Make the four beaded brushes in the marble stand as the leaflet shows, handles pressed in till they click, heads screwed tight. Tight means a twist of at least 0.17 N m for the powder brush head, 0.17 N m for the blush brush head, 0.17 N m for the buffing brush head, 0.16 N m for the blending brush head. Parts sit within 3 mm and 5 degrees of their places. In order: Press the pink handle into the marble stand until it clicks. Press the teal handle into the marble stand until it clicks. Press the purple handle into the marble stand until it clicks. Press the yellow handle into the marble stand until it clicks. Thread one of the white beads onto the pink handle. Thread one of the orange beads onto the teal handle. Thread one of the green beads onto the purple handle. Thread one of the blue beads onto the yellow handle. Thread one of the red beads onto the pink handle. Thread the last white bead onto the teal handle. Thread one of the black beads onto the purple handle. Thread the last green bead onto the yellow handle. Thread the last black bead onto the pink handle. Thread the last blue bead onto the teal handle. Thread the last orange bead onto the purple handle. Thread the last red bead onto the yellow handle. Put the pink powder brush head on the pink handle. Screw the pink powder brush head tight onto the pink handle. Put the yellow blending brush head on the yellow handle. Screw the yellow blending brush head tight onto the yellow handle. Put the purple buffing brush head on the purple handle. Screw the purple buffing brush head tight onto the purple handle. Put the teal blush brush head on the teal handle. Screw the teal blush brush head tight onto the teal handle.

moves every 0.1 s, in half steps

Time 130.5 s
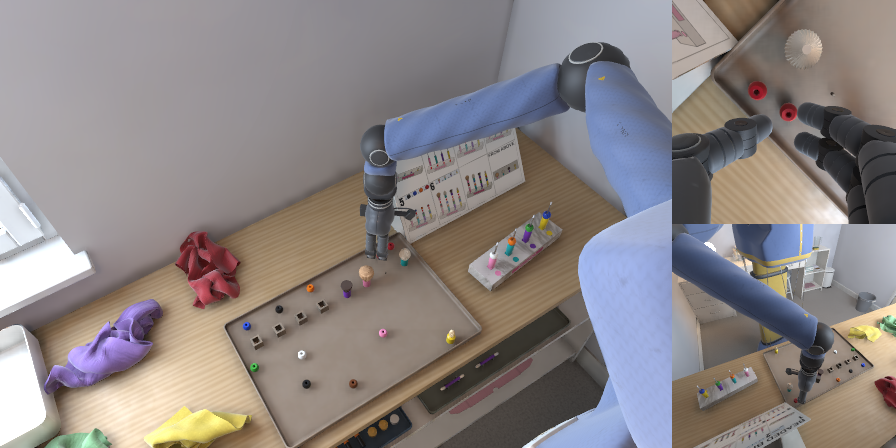C552 R515802467501600503480503402020t500479676i515521678m485520677e607660450

R503528495503494499500t500503499i500497499m500498499
R500522496t500499501i500501501m500501501
R499518497
R499514497
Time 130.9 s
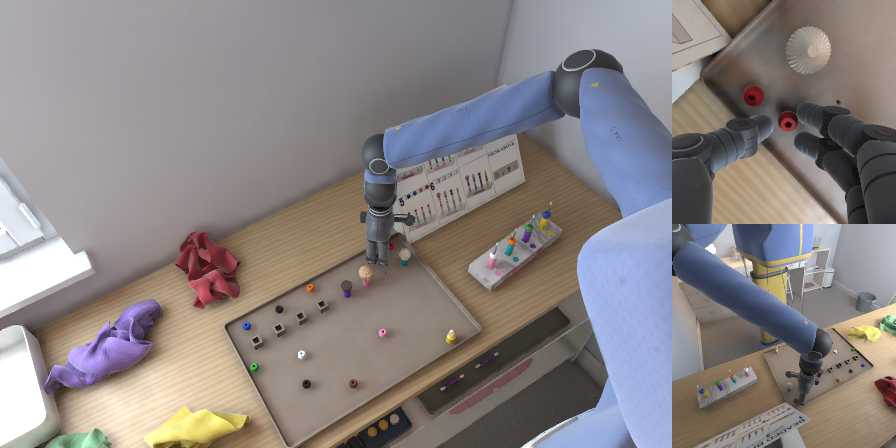C552 R515807467501600503481503402021t500478677i515521678m485521678e605663450

R502514496
R502508496
hold
Rt500506500i500495500m500495500
hold
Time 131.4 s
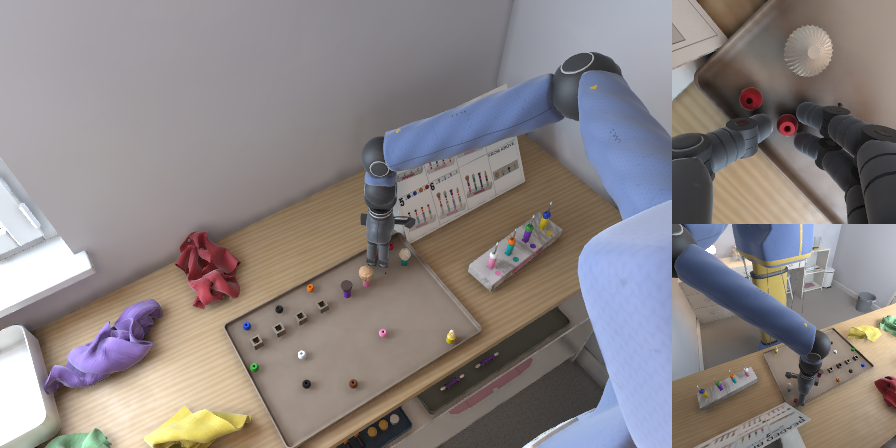C552 R515809466501600503481503402019t500479677i515520678m485520678e605664450

Rt500506500i500495500m500495500
Rt500506500i500495500m500495500
Rt500506500i500495500m500495500
Rt500502499i500499500m500499500
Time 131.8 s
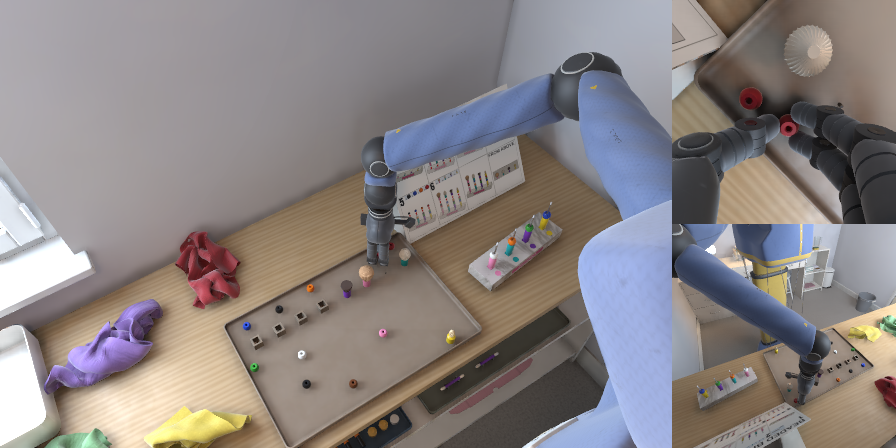C552 R515809466501600503481503402008t500485678i515515679m485515679e605664450

Rt500504497i500497498m500497498
Rt500505497
R499488497t500506498i500496499m500496499
R499462497m500496499e505480503
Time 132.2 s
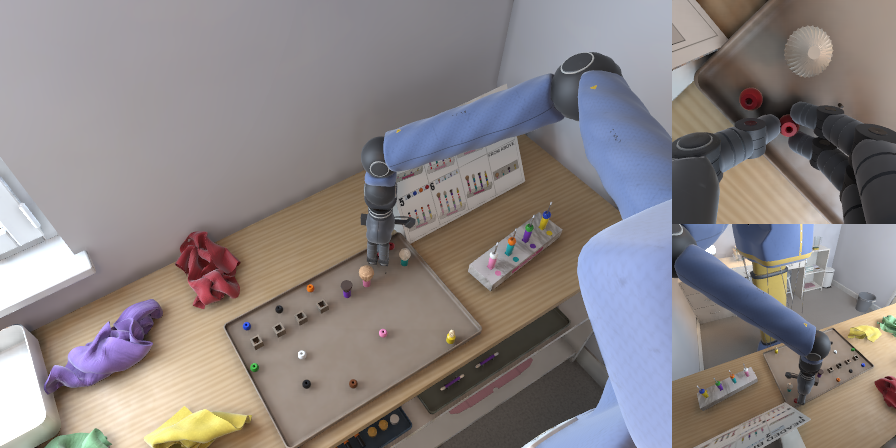C552 R515808466501600503481503402007t500486676i515515678m485516678e605664450

R499446497e509470504
R501446498e507474503
R500460496
hold
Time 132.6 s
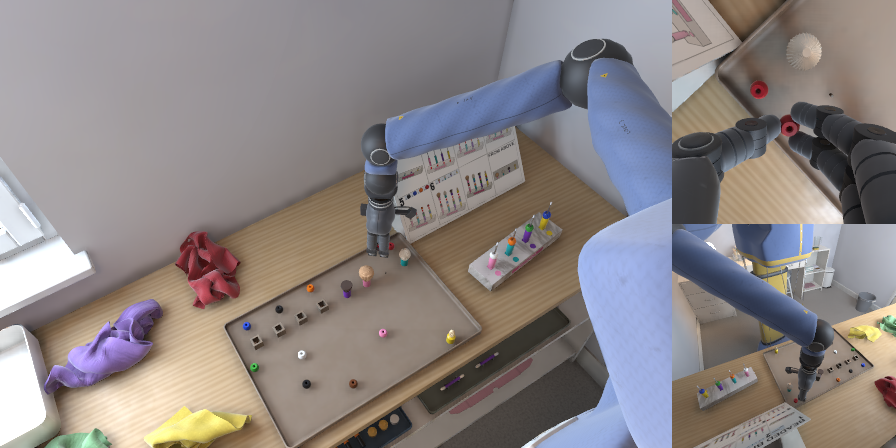C552 R515798466501600504481504402007t500486677i515515678m485516678e608658451

R501494498
hold
hold
R507468495
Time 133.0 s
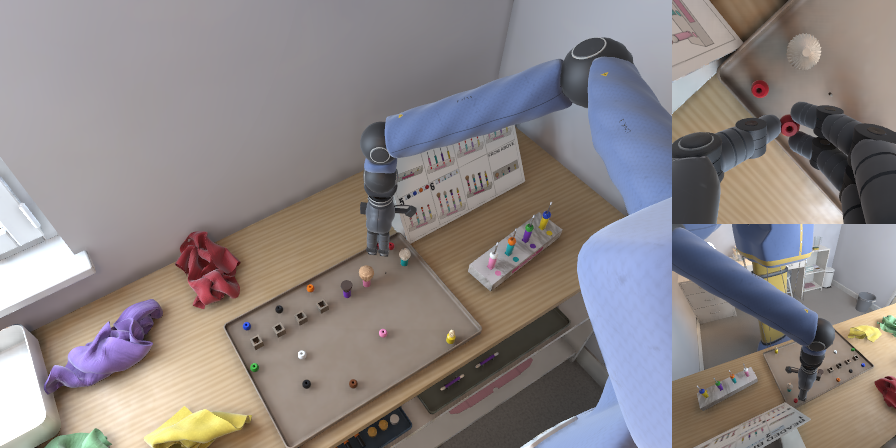C552 R515798467501600503481503402007t500486677i515515678m485516678e607657451

R520440492500498500500
R548436488500490500500
R578446480500482500500
R594454477500478500500e596466489
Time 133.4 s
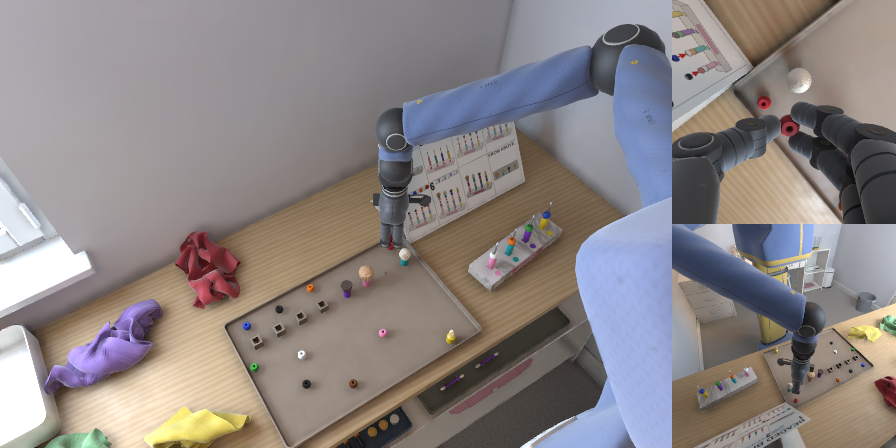C552 R525786464500600504488504401007t500486677i515515678m485516678e621651450

R598460476500478500500
R596464476498480499500
R599464475499480497500
R599464475499478497500
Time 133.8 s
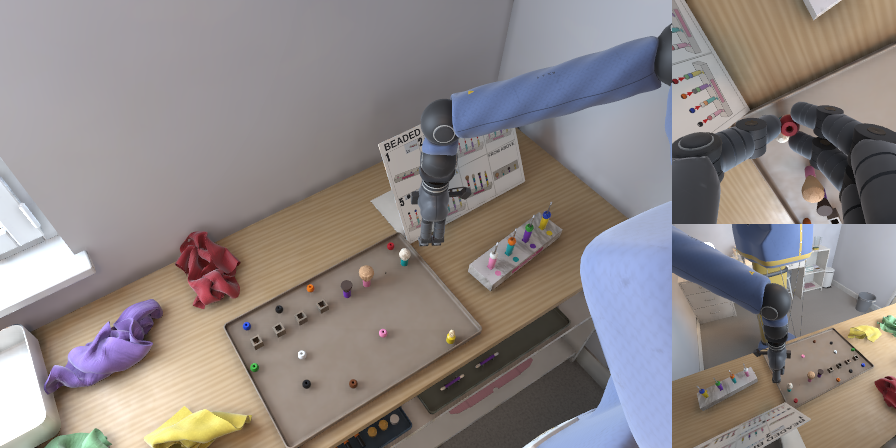C552 R547778459500600504505504400007t500486677i515515678m485516678e644645445

R600462477498478499500e605482462
R600462477500480500500e601486456
R598462477500480500500e604488451
R596466476498480499500
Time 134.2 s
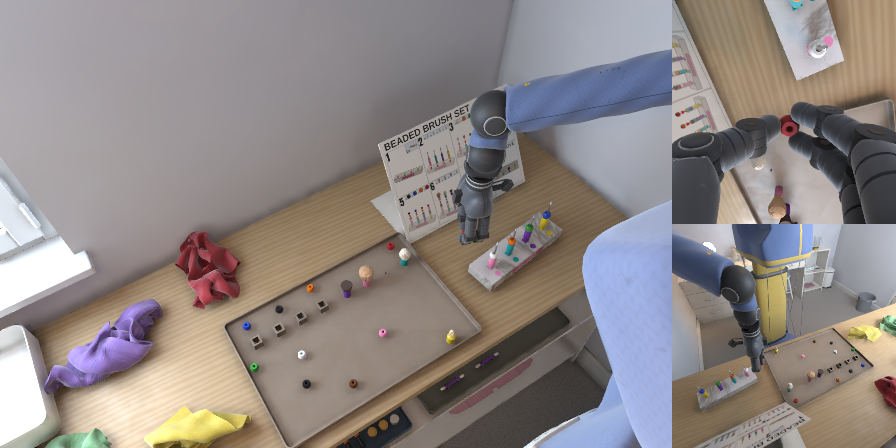C552 R569771455499600504521504402007t500486677i515515678m485516678e668641435

R588470478499482497500t500504498i500495498
R566486483501486498500
R544502488498490499500
R521506494498496499500
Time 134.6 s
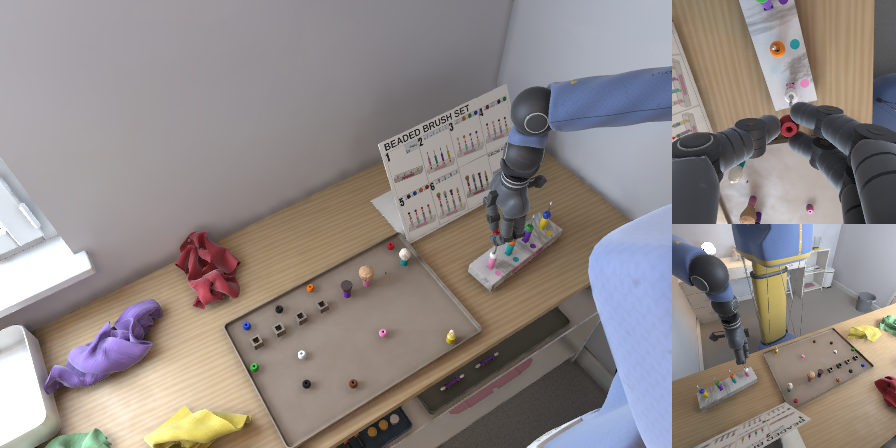C552 R584768451498600504531504405007t500486677i515515678m485515678e683642426

hold
hold
R499496497501500498500
R500496496
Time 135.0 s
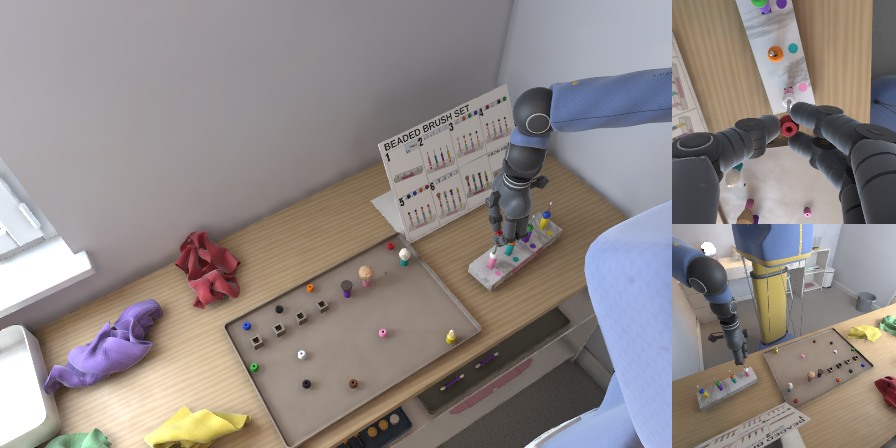C552 R585768451499600503532503405007t500486677i515515678m485515678e683642426

R500500496
R501516498
R500532500
R500528500
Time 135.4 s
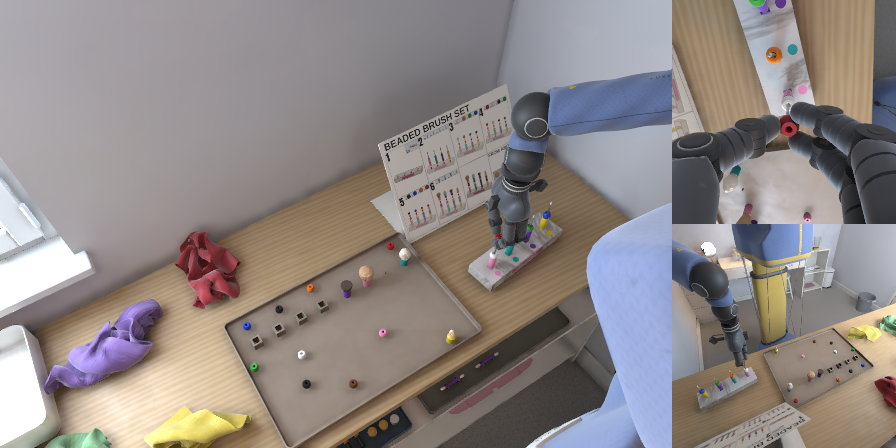C552 R585772452499600503532503405007t500486677i515515678m485515678e682643427

R499520497
R500516496
R500520496
R501530498
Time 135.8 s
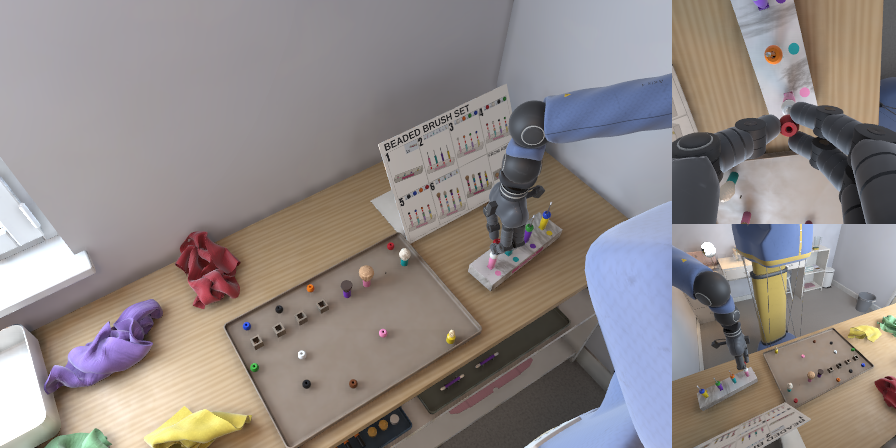C552 R585777452499600503532503405007t500486677i515515678m485515678e680644428

R501540498
R499536497e492504507
R499524497
R499508497
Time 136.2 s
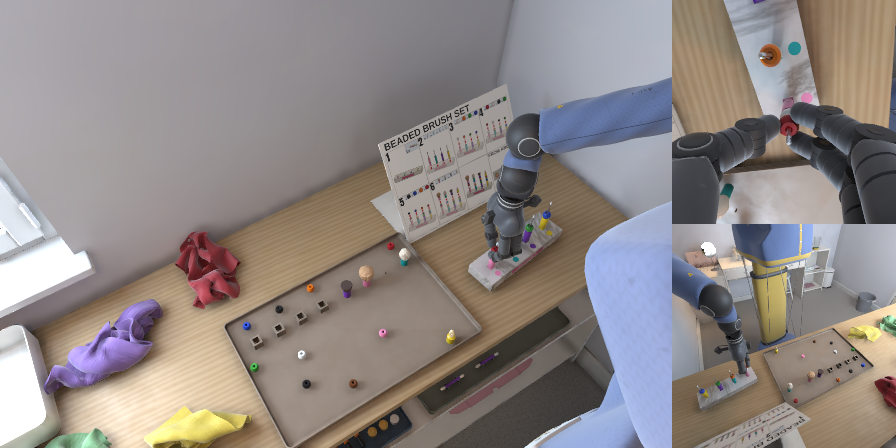C552 R585785452500600503532503405007t500486677i515515678m485515678e677645430

R500500496
hold
hold
Rt500504499i500497499m500497499
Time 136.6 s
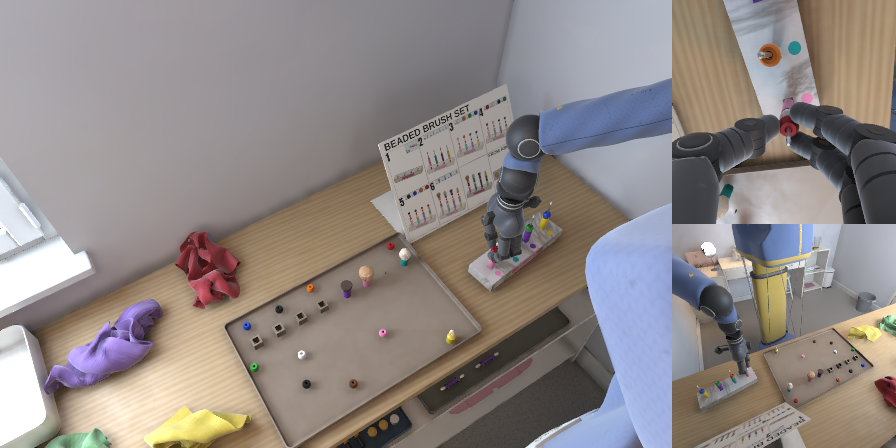C552 R585786452499600504532504405007t500485677i515515678m485515678e677645430

Rt500501500i500499500m500499500
Rt500499500i500501500m500501500
Rt500498500i500502500m500502500
Rt500497500i500504500m500504500
Rt500496500i500505500m500505500
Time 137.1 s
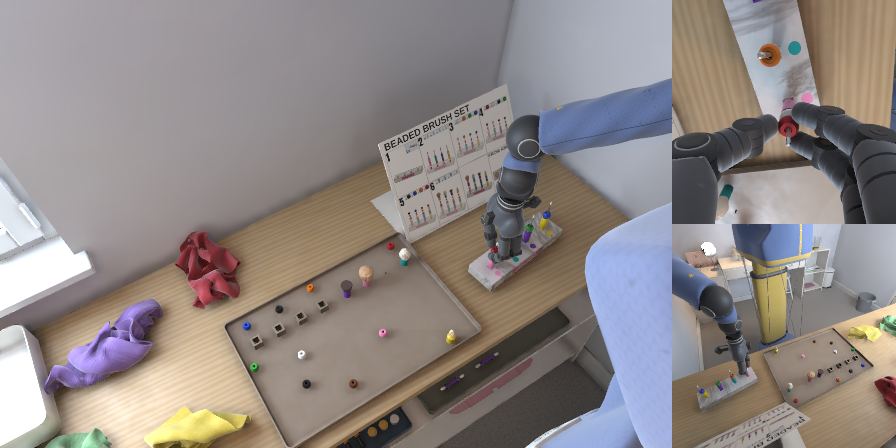C552 R585786452499600503532503405011t500483677i515517678m485517678e677645430

Rt500494500i500506500m500506500
Ri500503500m500503500
hold
hold
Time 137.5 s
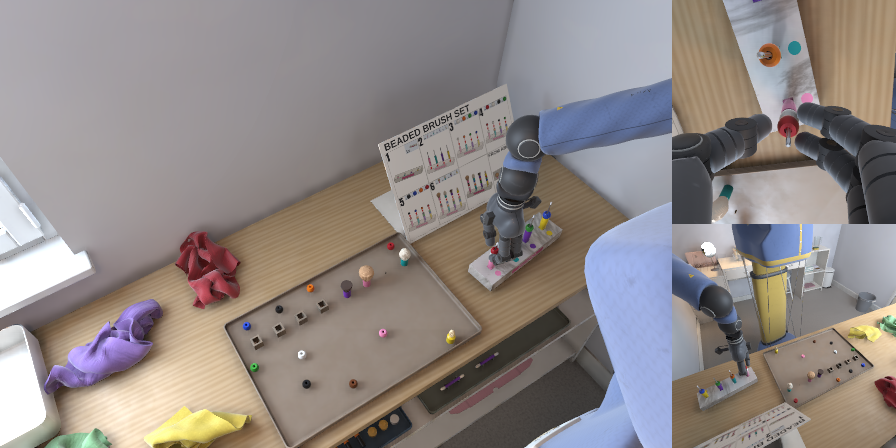C552 R585786452499600504532504405022t500477677i515521678m485522678e677645430

R501492498
R501468498
R495444496t500499499i500502500m500501500
R472444484
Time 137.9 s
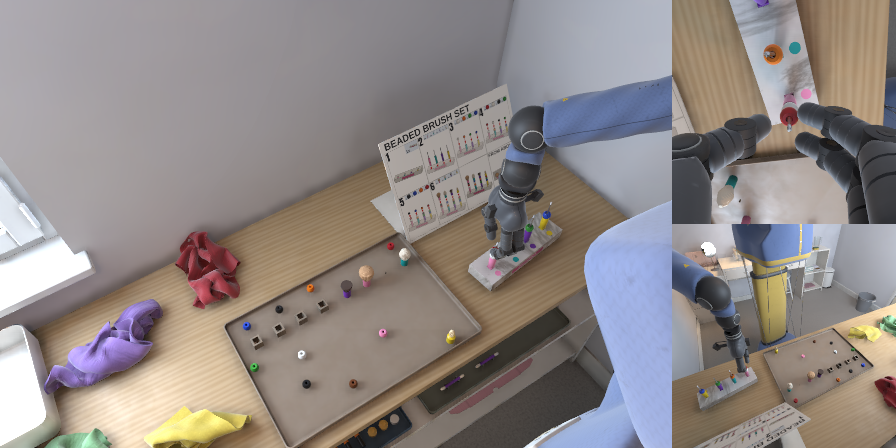C552 R584778451499600504532504405023t500477676i515522678m485522678e680644428

R446462469t500499500
R421484461e439498539
R408502455498500499500e419498547
R406508456e411506546
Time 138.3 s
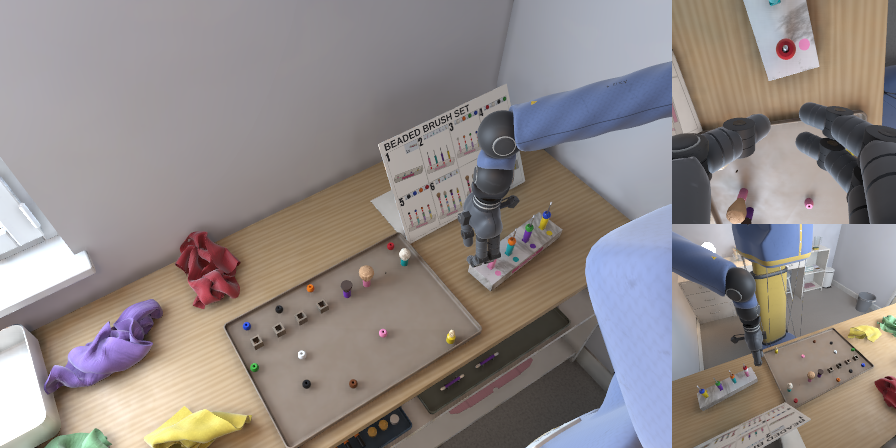C552 R567776443499600503532503405025t500476677i515523678m485523678e667643436

R407508453e408508542
R406510450e407510540
R406508450e403512535
R406508452498500499500e402516532
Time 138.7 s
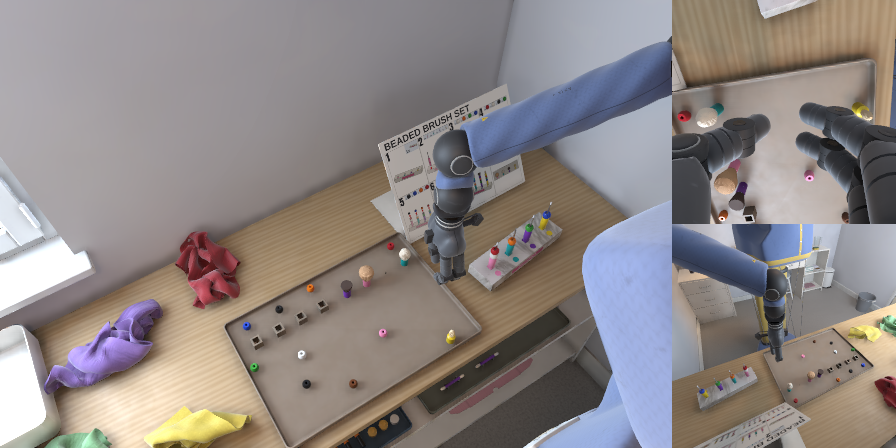C552 R546779433500600503532503405025t500476677i515523678m485523678e645645445

R405508454e397514528
R406510452e396514523
R406510452497500501500e403516517
R407510453e401518512
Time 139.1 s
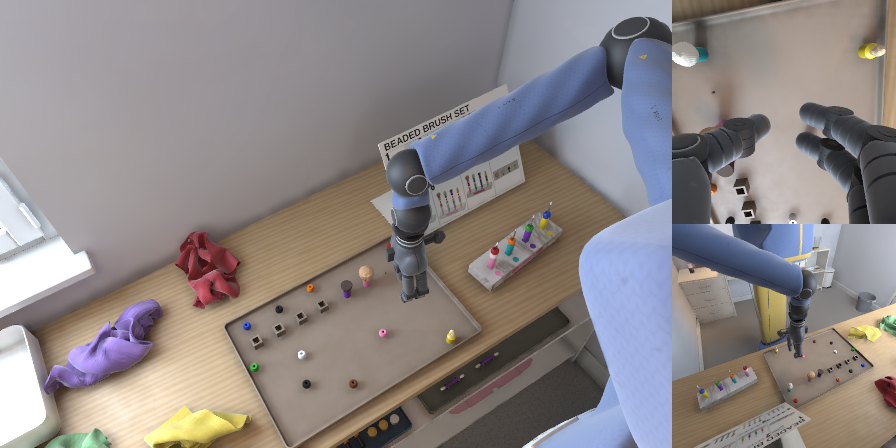C552 R525782424500600502532501405025t500476677i515523678m485523678e621648450

R406508452e398516508
R406508452
R406508455
R407510453
